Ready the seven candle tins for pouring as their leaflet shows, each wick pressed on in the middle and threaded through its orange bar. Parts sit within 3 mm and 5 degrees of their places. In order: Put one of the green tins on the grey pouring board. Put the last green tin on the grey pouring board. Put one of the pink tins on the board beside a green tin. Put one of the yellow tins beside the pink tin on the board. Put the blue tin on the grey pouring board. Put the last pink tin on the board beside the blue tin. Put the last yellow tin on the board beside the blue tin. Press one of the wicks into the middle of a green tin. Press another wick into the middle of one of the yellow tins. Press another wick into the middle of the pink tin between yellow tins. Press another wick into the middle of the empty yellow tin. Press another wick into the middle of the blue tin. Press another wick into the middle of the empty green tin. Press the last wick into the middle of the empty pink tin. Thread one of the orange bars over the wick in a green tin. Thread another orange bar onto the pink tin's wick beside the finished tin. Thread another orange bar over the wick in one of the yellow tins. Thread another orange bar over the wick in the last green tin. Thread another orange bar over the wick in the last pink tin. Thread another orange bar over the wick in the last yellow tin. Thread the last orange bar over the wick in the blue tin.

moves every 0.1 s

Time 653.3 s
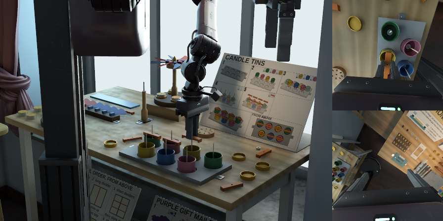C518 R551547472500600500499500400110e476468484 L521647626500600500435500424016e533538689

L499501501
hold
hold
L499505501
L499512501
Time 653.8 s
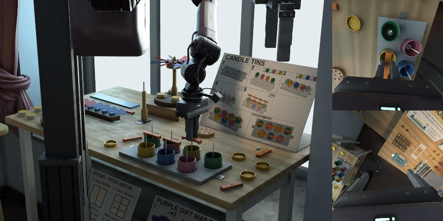C518 R551547472500600500499500400110e476468484 L521649626500600500435500424016e533539689

L499515501
L499515501
L499512500
L499508501500500500510e497508500
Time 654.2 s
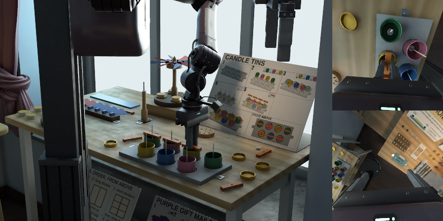C518 R551547472500600500499500400110e476468484 L521655626500600500435500424016e533543688

L499503501500501500506e497506502
hold
hold
L500500501
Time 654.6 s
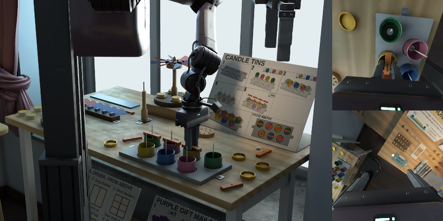C518 R551547472500600500499500400110e476469484 L521656626500600500435500424022e532544688

hold
hold
hold
L499493501
L499488501500500500478
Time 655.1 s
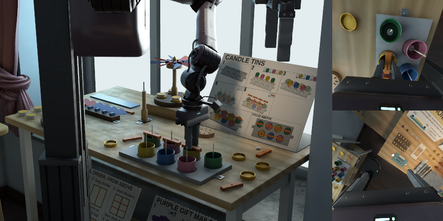C518 R551547472500600500499500400110e476469484 L521654626500600500435500424022e532544689

L499491501
hold
hold
hold
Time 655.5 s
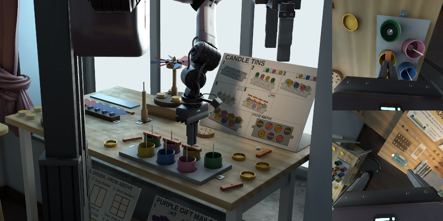C518 R551547472500600500499500400110e476469484 L521652626499600500435500424003e532543689

hold
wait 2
L499498501
hold
L499501501
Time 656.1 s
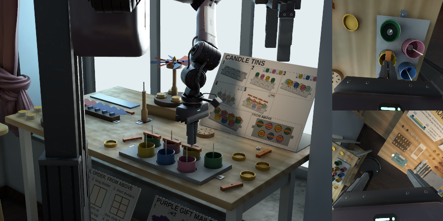C518 R551547472500600500499500400110e476469484 L521652626499600500435500424002e532543689

L499504501
L499504501
L499503501500500499518
hold
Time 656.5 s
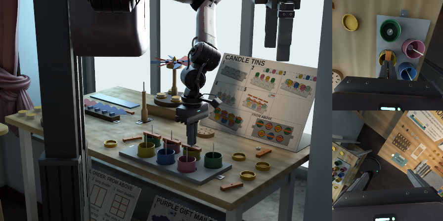C518 R551547472500600500499500400110e476469484 L521652626500600500435500424002e532543689

hold
hold
hold
hold
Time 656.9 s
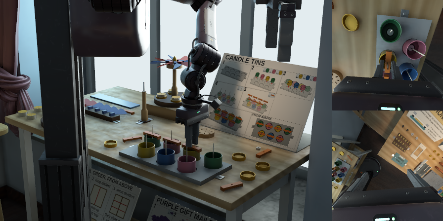C518 R551547472500600500499500400110e476469484 L521653626500600500435500424020e532543689

hold
hold
hold
L500500501
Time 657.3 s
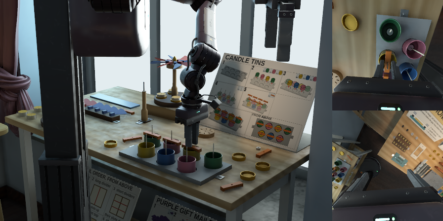C518 R551547472500600500499500400110e476469484 L521653626500600500435500424020e532543689

hold
L499498501
L499489501
L499479501500499500506
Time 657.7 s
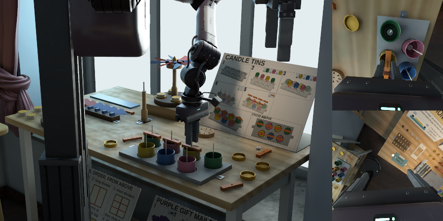C518 R551547472500600500499500400110e476469484 L521650626500600500435500424020e532542689

L500471500500496500500
L501467498500493500500
L506467492500488500500
L511469486500484501500e510484490
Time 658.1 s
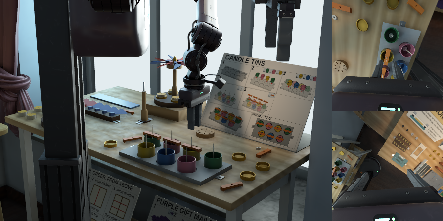C518 R551547472500600500499500400110e476469484 L522637624500600500444500417026e532536691

L516473479500483501500
L519479474500482500500
L520486470500482500500e516494471
L520493468500482500500e518489465
